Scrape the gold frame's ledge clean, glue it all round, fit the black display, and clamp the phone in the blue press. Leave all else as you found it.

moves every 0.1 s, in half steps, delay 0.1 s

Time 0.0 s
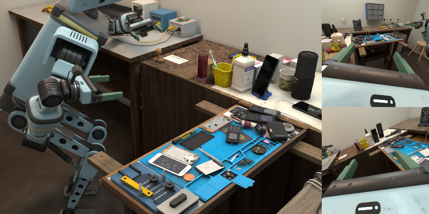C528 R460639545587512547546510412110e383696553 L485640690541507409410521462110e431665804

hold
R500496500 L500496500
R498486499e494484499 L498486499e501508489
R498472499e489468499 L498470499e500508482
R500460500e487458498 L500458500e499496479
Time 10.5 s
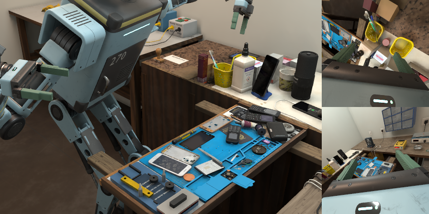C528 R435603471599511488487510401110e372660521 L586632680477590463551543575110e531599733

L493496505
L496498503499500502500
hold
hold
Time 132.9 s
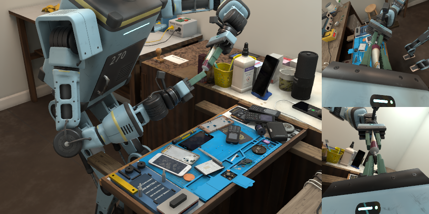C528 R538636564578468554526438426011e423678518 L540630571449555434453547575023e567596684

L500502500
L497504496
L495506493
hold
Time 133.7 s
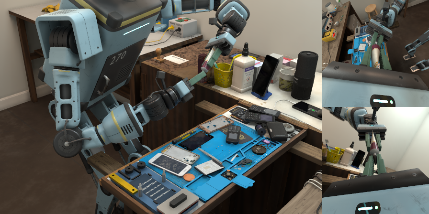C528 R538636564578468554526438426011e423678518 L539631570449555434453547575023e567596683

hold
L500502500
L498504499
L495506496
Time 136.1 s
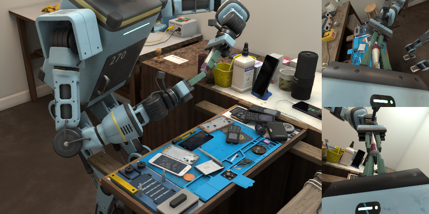C528 R538637563578468553525438426011e423678518 L539632569449555434453547575023e568597682

hold
R501498503500498500500 L496500498
hold
hold
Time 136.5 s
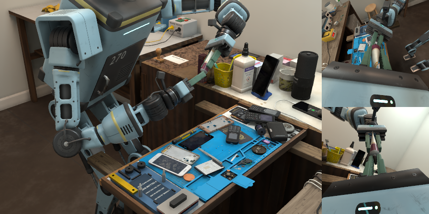C528 R538637563578468554526438426011e423678518 L539632569449555434453547575023e568597682

L498502499
hold
hold
hold
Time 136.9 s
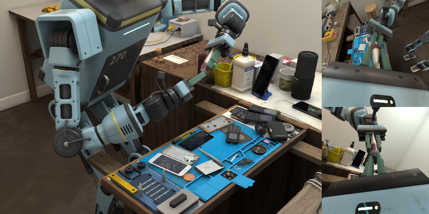C528 R538637563578468554526438426011e423678518 L539632569449555434453547575023e568597682

L496500498
R501498503 L494498499
L494500499
L496502500
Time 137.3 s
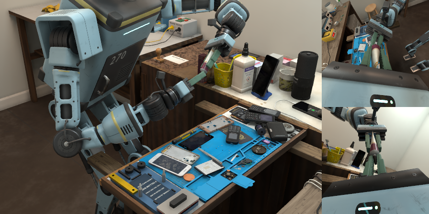C528 R538637564578468554526438426011e423678518 L538632569449555434453547575023e568597682

L499504502
hold
L502504501
hold
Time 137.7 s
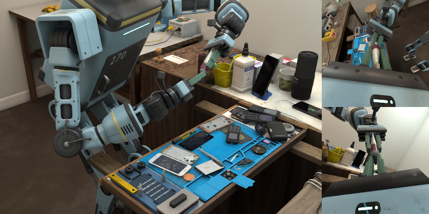C528 R538637564578468554526438426011e423678518 L538633569449555433453547575023e568597682

L503504499
L504502497e501494494
L504500497e500490496
hold
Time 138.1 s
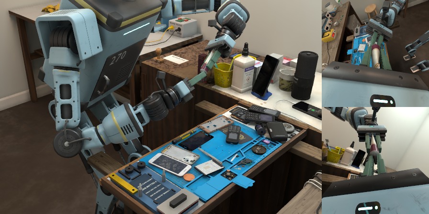C528 R538637563578468554526438426011e424678517 L539633569449555434453547575023e568597682

L502498496
L501500498
L499496497
L498496499
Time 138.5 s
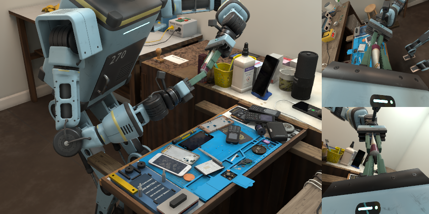C528 R538637563578468554526438426011e423677518 L539633569449555434453546575023e568596681

L496498500
hold
L498500499
L500502500
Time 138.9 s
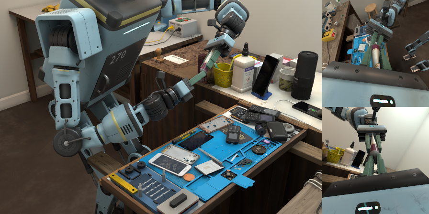C528 R538636564578468554526438426011e423677518 L538632569449555434453547575023e568595682

hold
hold
hold
L503496504
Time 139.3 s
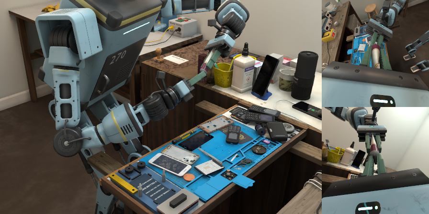C528 R538637564578468554526438426011e423677518 L539633569449555434453547575023e568596682

L504494506
L506494505
hold
hold
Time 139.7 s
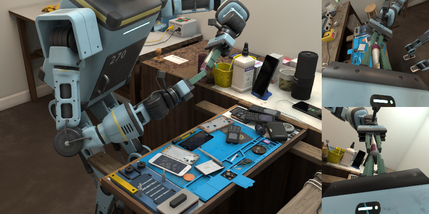C528 R538636564578468554526438426011e424677518 L539632570449555434453547575023e567596683

hold
L497502496
L495506493
L494506495
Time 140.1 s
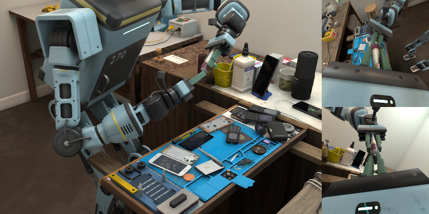C528 R538636564578468554526438426011e423677518 L539632569449555434453547575022e567596683

hold
hold
hold
L495500497
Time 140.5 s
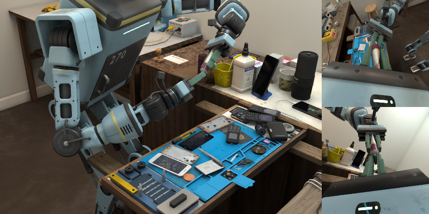C528 R538637563578468554526438426011e423677518 L539632569449555434453547575022e567596682

L495498497
L494500499
hold
L496504500
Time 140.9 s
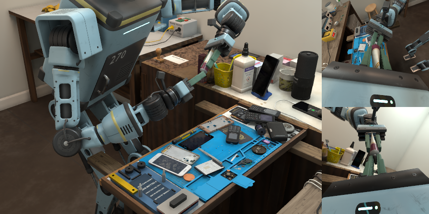C528 R538637563578468554526438426011e423677518 L539632569449555434453547575022e567596682

L497506501
L500504500
L502504501
L503502499
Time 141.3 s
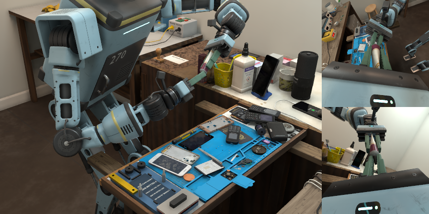C528 R538637564578468554526438426011e423677518 L539633569449555434453547575022e567596682

L502502496
L502500496
L502498496
L500496496
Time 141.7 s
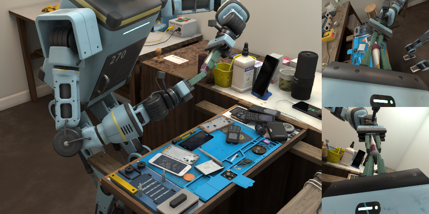C528 R538637563578468554526438426011e423677518 L539633569449555434453547575022e568596682

hold
L497496496
L496496498
L496498500
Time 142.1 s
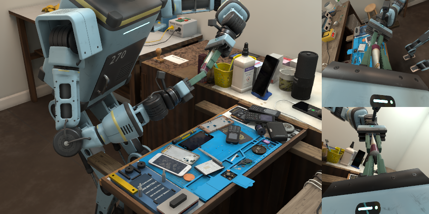C528 R538636563578468554526438426011e423677518 L539632569449555434453546575023e568596681

hold
hold
L500502500
hold
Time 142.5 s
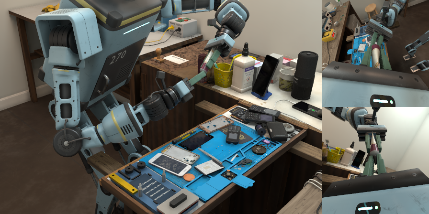C528 R538636563578468554526438426011e423677518 L538632569449555434453547575022e568596682

hold
hold
L498502499500500500505
R502500501501500503500 L499502497499502497500
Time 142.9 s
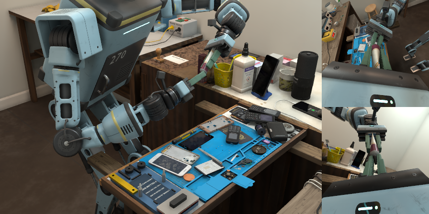C528 R538637564578468554526438426011e423677518 L538632569449555434453547575022e568596682

R502500501506492510500 L499502497491512487500
R501500503514484518500 L499500497480524472500
R501500503519478525500 L498502499473532464505
R500500504522474528500 L498502499469536458500e502514496
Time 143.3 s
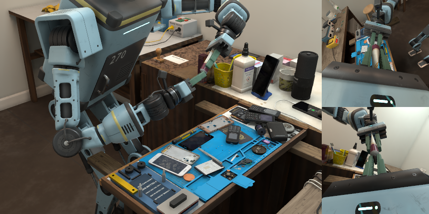C528 R538637564576471558537446424011e424675514 L539633569449555434469559574020e568598682

R499502502523472531500 L499500497467540455500
R498502504524472534500 L499500497464542451500
R499500502523470536500 L499498497463544448500
R498502504524468536500 L498500499462546446500e501516498
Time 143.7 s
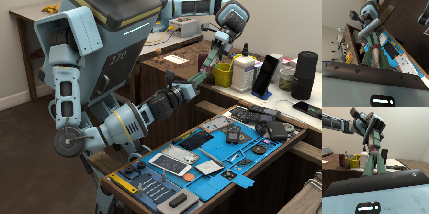C528 R538637564570477568562471427011e428670505 L539633569449556435513580559020e568602681

R498500504528466538500 L498500499458550444500
R498500504529466541500 L498500499457552441500
R499502502529464541500 L498500499456552440500e500518496
R499500502529464541500 L498500499454554440500
